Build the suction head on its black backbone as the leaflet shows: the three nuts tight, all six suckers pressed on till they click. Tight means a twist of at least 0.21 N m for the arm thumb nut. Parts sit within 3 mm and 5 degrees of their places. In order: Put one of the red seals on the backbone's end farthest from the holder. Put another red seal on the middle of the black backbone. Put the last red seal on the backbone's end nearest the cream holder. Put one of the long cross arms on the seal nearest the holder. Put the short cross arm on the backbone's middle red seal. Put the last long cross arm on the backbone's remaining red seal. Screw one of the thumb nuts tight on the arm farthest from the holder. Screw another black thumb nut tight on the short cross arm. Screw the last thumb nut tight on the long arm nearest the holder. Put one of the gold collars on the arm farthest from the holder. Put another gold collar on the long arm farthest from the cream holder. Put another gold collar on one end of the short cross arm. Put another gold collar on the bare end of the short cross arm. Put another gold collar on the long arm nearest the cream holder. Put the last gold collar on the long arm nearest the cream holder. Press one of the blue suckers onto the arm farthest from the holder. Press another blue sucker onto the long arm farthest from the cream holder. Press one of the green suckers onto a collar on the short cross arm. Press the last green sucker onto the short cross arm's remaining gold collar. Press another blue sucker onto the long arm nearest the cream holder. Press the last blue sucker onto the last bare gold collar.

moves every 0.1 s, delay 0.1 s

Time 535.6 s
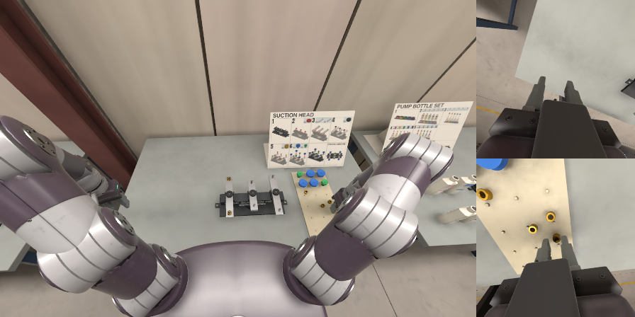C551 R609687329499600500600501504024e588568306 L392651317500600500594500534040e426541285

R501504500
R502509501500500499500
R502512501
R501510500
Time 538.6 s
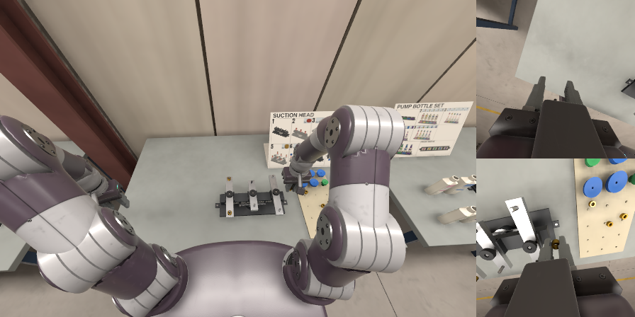C551 R550662344502600500600498504016e547548304 L392651317500600500594500534040e426541285

R450493512
R450494512
R451494512
R455496510
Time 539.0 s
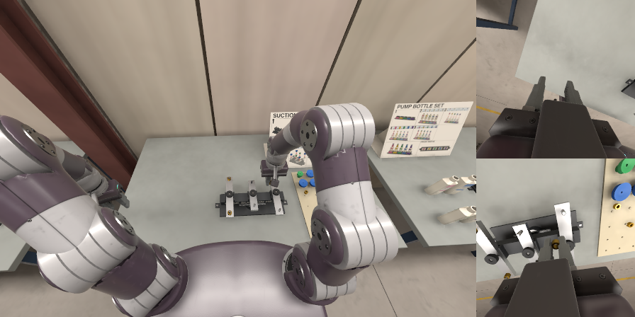C551 R528660349501600500600499504016e537550306 L392651317500600500594500534040e426541285

R462498509
R476503505
R489506502501500501500
R497504500
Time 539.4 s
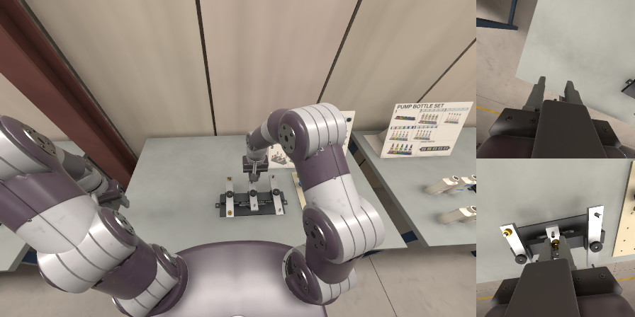C551 R515660352501600500600499504016e531552308 L392651317500600500594500534040e426541285

hold
hold
hold
R501501500
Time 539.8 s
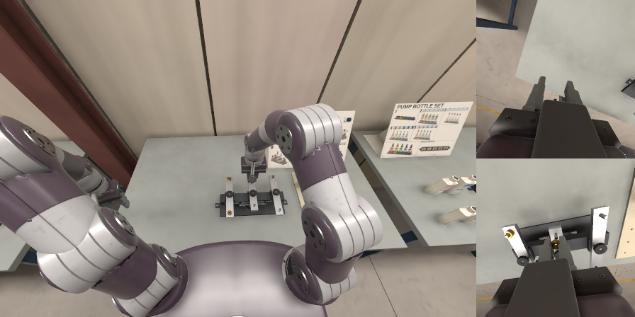C551 R514661353500600501600500504016e531552308 L392651317500600500594500534040e426541285

R502503500
R502504500
R502504500
R502504499
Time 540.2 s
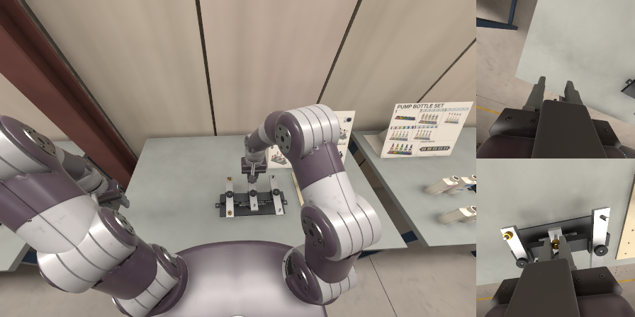C551 R514662353500600500600500504016e531553310 L392651317500600500594500534040e426541285

R501505499
R501505499
R501505499
R501505499
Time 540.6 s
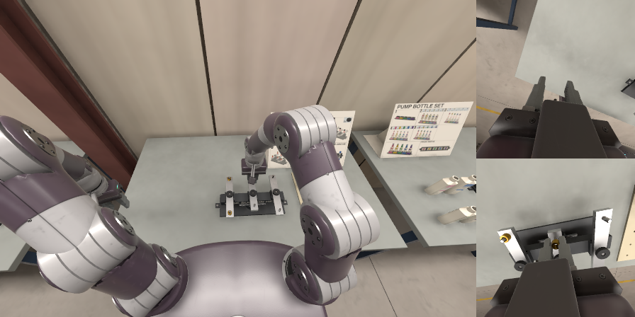C551 R515665353500600500600500504016e530555311 L392651317500600500594500534040e426541285

R501505499
R501504499
R501504499
R501505499
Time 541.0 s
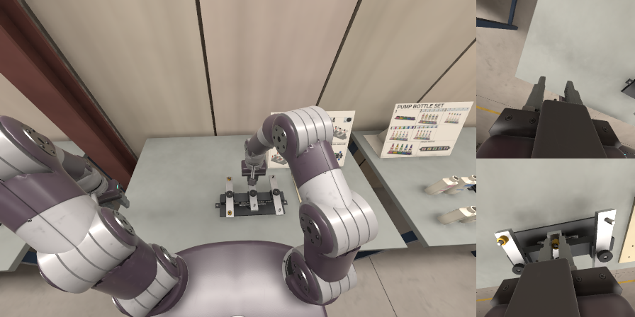C551 R515667353500600501600500504016e530556312 L392651317500600500594500534040e426541285

R501505499
R501503499
hold
hold
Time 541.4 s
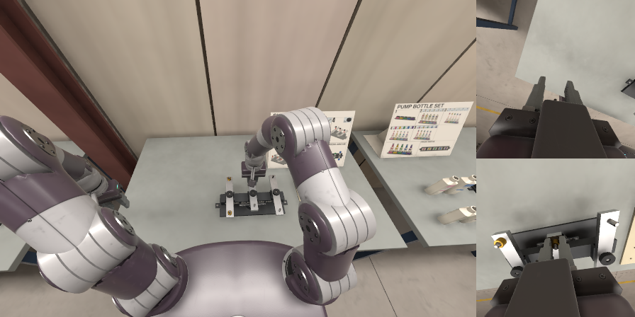C551 R515669353500600501600500504016e530557313 L392651317500600500594500534040e426541285

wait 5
R501499499500500500515
R501499499500500500508
hold
hold
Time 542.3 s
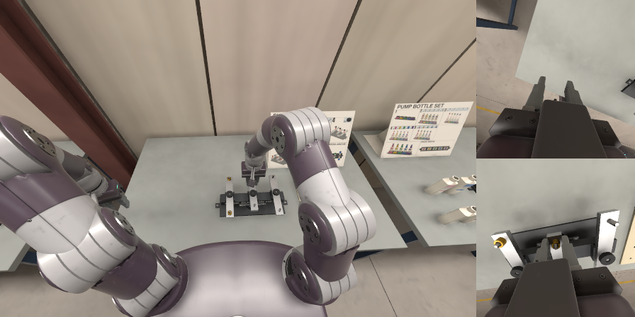C551 R515669353500600500600500504024e530557313 L392651317500600500594500534040e426541285

R501497499
R501491499
R504483499
R508476498
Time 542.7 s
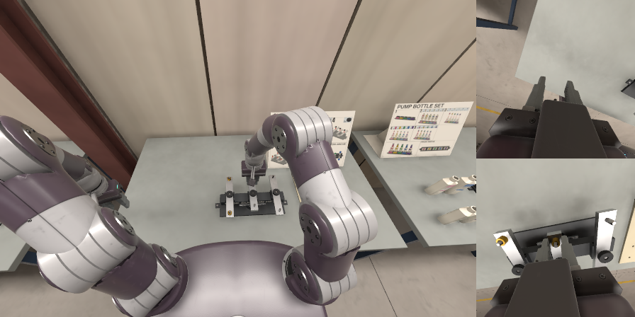C551 R515665353500600501600500504024e531555311 L392651317500600500594500534040e426541285

R519479497500499500500
R535490495500498500500
R547500493499497500500
R551504492499497500500
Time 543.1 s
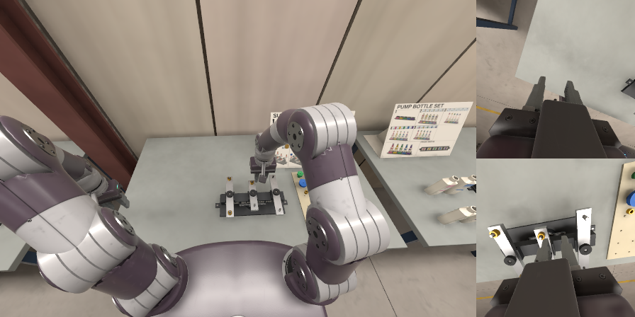C551 R528660351500600500600500507024e538550307 L392651317500600500594500534040e426541285

R551505493500497500500
R551506492500497500500
R551508492500497499500
R551510492500497499500
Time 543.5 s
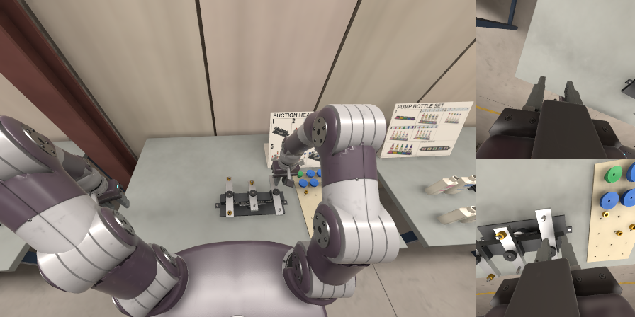C551 R550663349499600500599501511024e549550307 L392651317500600500594500534040e426541285

R550512492500497499500
R549515493500497499500
R549516493
R549516493500498499500
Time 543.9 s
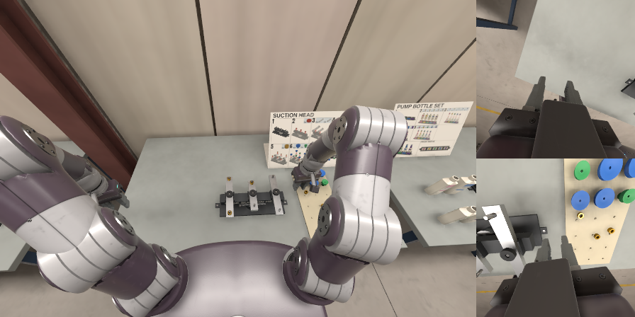C551 R571669346499600500599501515024e561554309 L392651317500600500594500534040e426541285

R549517493500497499500
R549517492500497499500
R549517492500497499500
R548516493500497498500
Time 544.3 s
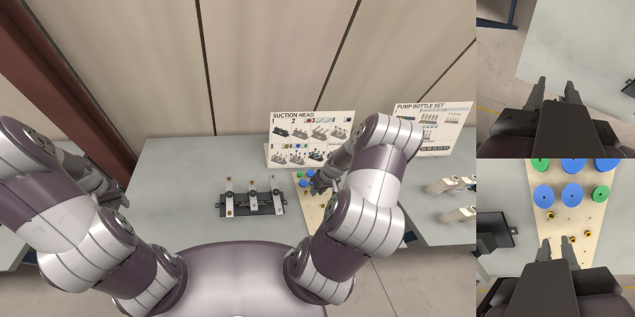C551 R592677344498600500598502520024e574561311 L392651317500600500594500534040e426541285

R545516494500497498500
R539517494
R528516495500499499500
R514514497
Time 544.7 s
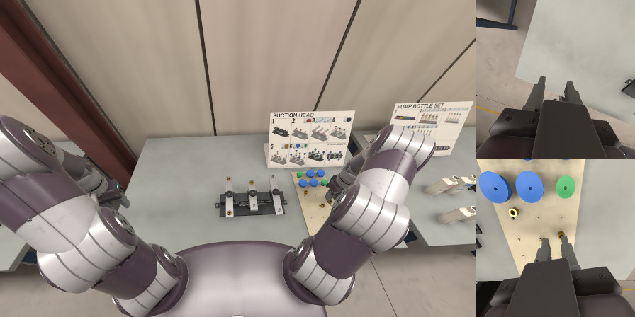C551 R608684342499600499597501523024e584569312 L392650317500600500594500534040e425541285

R505510499
R501504499501500499500
hold
hold
